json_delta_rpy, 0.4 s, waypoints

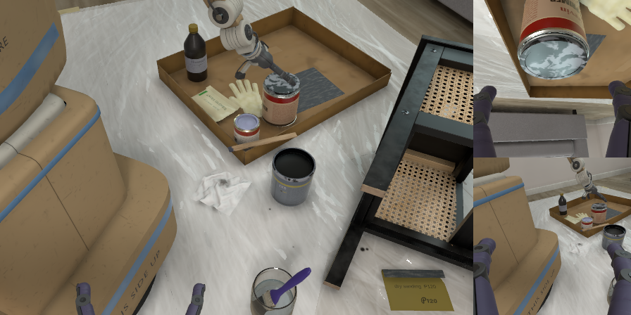R 406 -103 438, -48 85 -20, 88 45 -18, 126, tips 0 -74 146, 0 74 147. L 322 714 215, 30 57 -77, -89 45 -1, 126, tips 0 74 146, 0 -74 147. Camera 597 -248 942, -25 61 -75, 92 39 0

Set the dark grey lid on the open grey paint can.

{"right": {"position": {"x": 0.1, "y": -0.3, "z": -0.1}, "rotation": {"roll": 0.0, "pitch": 0.1, "yaw": 0.0}}, "left": {"position": {"x": 2.6, "y": 4.7, "z": -8.6}, "grip": 0.98, "thumb": {"thumb_x": 0.0, "thumb_y": -5.0, "thumb_z": 1.5}, "index": {"index_x": 0.0, "index_y": 7.5, "index_z": 2.5}}}
